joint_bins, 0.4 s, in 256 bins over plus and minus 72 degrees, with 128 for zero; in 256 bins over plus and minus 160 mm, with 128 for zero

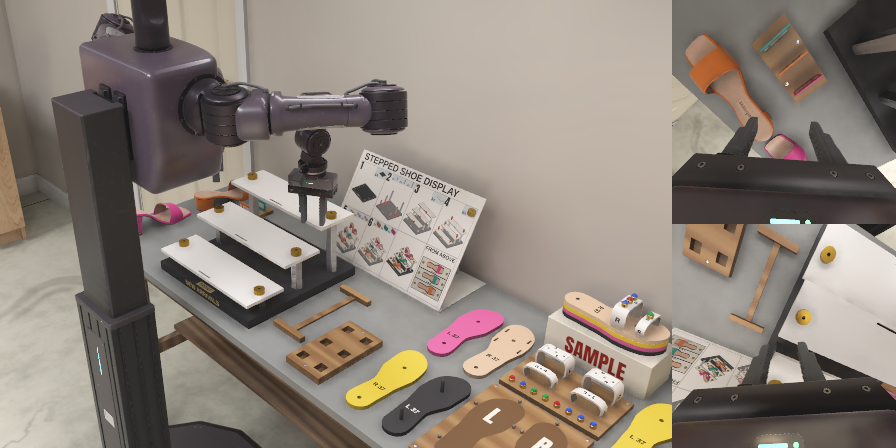R joints 94 43 -110 123 -74 -7 138, 359 -145 217, 0 0 -100, -51 86 0, 36. L joints 92 65 -121 97 -60 -2 -102, 436 368 142, 0 -1 -100, -68 -73 1, 68. Torso joints 875. Base. Camera -744 -1402 1106, 60 64 -48, 73 -68 1

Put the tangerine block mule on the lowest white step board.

128 128 128 128 128 128 128 82 120 124 132 111 132 133 147 157 128 128 128 128
